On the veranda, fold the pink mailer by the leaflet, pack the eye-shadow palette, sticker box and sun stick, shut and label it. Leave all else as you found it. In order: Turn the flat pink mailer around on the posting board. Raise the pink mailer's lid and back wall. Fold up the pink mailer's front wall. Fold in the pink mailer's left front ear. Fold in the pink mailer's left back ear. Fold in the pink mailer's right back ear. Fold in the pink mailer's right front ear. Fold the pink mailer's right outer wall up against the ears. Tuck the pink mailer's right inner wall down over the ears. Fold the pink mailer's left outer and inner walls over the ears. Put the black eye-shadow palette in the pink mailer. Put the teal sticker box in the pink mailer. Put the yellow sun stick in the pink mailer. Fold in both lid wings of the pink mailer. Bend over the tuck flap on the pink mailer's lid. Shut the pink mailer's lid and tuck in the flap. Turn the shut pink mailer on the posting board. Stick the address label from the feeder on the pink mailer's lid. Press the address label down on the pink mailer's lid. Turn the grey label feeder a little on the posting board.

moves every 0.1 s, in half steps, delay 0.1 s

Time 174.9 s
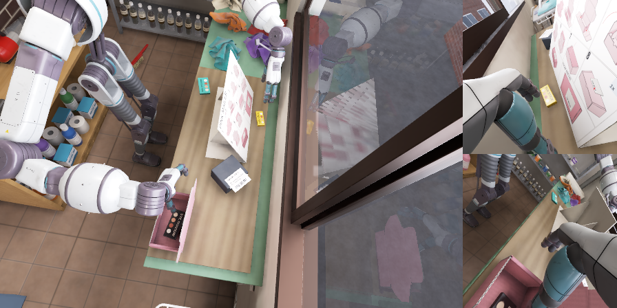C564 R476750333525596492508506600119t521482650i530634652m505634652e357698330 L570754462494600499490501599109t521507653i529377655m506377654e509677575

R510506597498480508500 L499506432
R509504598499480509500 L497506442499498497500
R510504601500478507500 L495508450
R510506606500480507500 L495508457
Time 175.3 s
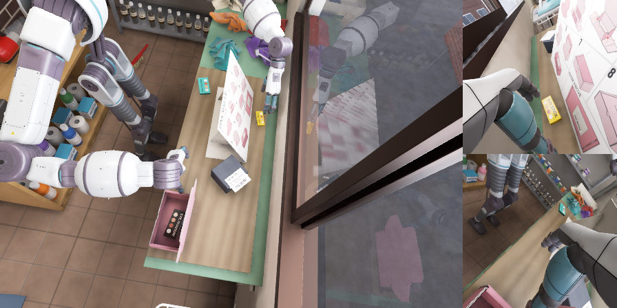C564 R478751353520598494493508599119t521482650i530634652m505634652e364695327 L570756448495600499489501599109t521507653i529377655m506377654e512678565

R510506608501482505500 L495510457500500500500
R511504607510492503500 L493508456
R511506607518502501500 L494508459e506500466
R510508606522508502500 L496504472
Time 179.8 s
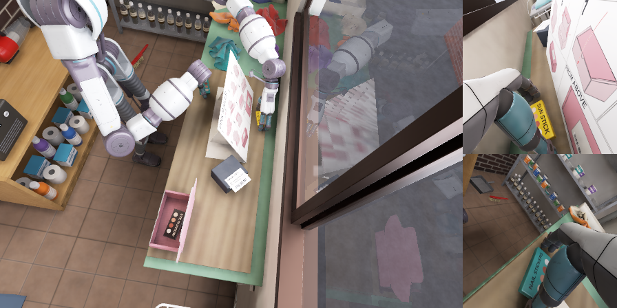C564 R492774482524597506482499598119t521484650i530632652m506634653e410750380 L567774436495600498489501599106t522505653i529379655m506378654e511688553

Rt500502501i500499501m500499501 Lt500489502i500507501m500506501
Rt500506502i500496501m500498501
Rt500499500i500499501m500499501 Lt500495500i500503500m500505500
Rt500500501i500500501m500497501 Lt500495500i500503500m500504500
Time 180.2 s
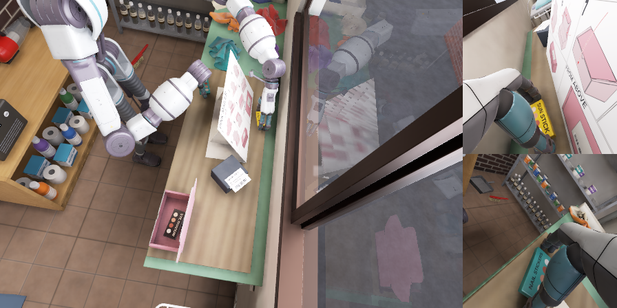C564 R492774482524597506482499598119t521489652i530628654m506631654e410750380 L567774436495600498489501599091t522495655i529386656m506381655e511688553

Ri500499501 Lt500495500m500504500
Ri500499500 Lt500495500i500502500m500505500
Rt500503501m500498500 Li500502500
Rt500503501i500499500m500499500 Lt500495499i500503500
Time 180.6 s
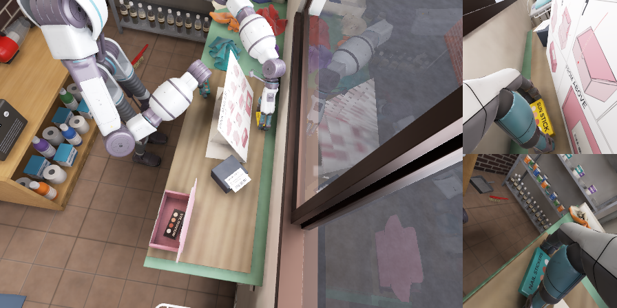C564 R492774482524597506482499598119t521488652i530627654m506629655e410750380 L567774437495600498489501599086t522492655i529389656m506384654e511688553

Rt500504501i500496501m500499500 Lt500494499i500504500m500504500
Rm500496500 Lt500494500i500505500m500505500
Rt500503501i500496501m500499500 Lt500493500i500507500m500506500
Rt500501500i500499500m500499500 Lt501492500
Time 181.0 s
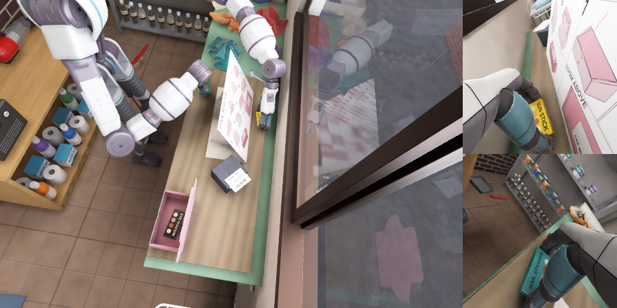C564 R492774482524597506482499598113t521492653i530624655m506626654e410750380 L567774436495600498489501599082t521491654i529389655m506387654e511688553

Rt500502500i500498500m500497500 Li500507500
Rt500499500i500501500m500499500 Lt501491499
Rt500505501i500497501m500497500 Li500508499m500504500
Rt500510502i500493501m500496500 Lt501490500i500509500
Rt500513502i500491501m500495500 Lt501489500i500510500m500506500
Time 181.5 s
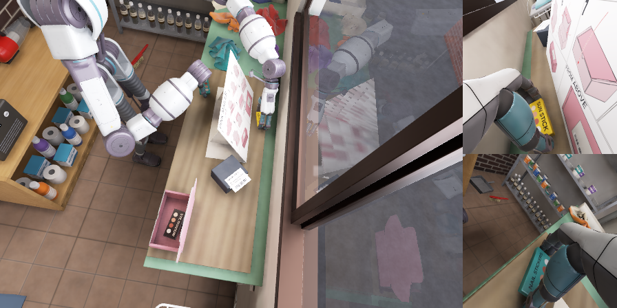C564 R492774482524597506482499598107t521496654i530622655m506623654e410750380 L567774436495600498489501599081t522490653i530390655m506388654e511688553

Lt501492500i500507500m500505500
Rt500509501i500492501 Lt501491500i500508500
Rm500497500 Lt501488500i500510500m500505500
hold
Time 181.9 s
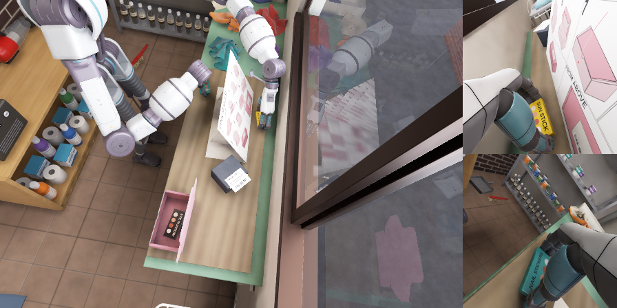C564 R492774482524597506482498598100t521500655i530620655m506621654e410750380 L567774436495600498489501599081t522491654i530390655m506389654e511688553

Ri500492501
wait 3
Rt501509500i500492501
hold
hold
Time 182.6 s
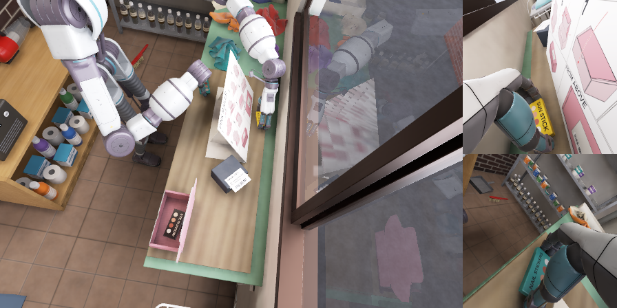C564 R492774482524597506482498598100t521499654i530620655m506620654e410750380 L567774436495600498489501599081t522491654i530391655m506389654e511688553

Rt501511501i500490501m500496500
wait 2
R500494500 L500496500
R500486500 L500486500
R502476501500500500500 L500476500
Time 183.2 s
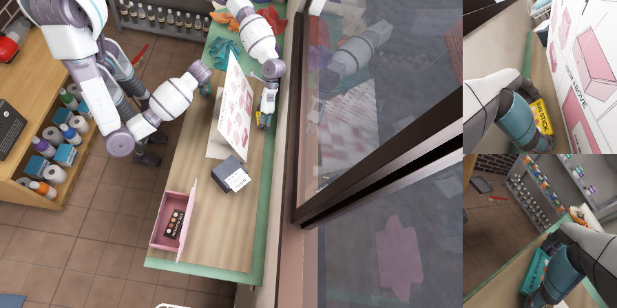C564 R492773482524597506482499598099t522499654i530619655m506619654e410750380 L567774437495600498489501599080t522491654i530391655m506390654e511687553

R500470500e509500505 L502470501
R497460501 L501466510
R495452501 L501460522
R496446500 L504452533e504468537
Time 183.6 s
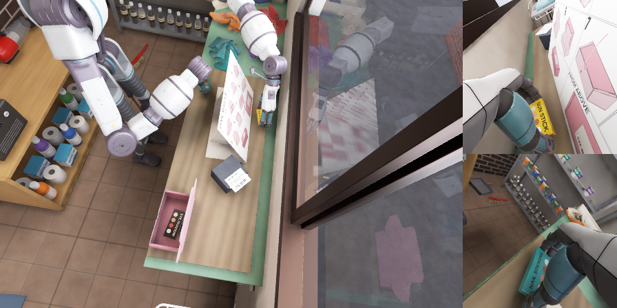C564 R491766482524597506482498598099t522499654i530619655m506619654e413750380 L567767438495600499489501599080t522491654i530391655m506390654e512684557

R496448500500502500500 L505452538
R496456484499512502500 L505456547
R494464466499522502500 L502462555
R494470452497530501500 L500468567
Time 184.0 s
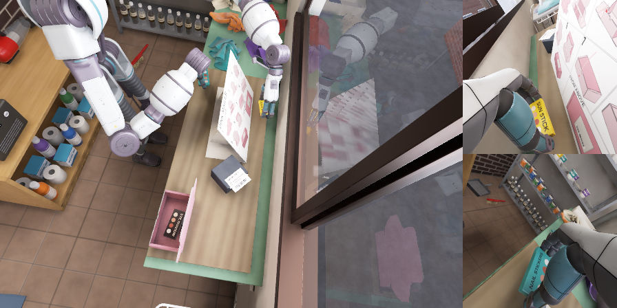C564 R490756480524597504488499599099t522499654i530619655m506619654e414748378 L569758446495600499489501599080t522491654i530391655m506390654e511678567

R494474448498532499500e459496476 L499474576e485480565
R496474444498534499500e458498477 L498480585e482482570
R496476449498532499500 L497482591e477486575
R498486468497522501500 L494490596499498502500e469494579
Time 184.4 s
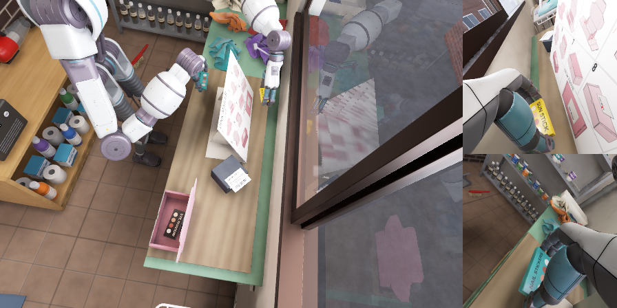C564 R489750468524597498511499599099t522499654i530619655m506619654e405747373 L569752462496600498489501599080t522491654i530391655m506390654e508675581

R500494488 L494488601497498501500e463494583
L490488603496498502500e457494584
L483492604495498501500e453496584
L477492602495498501500e447496585
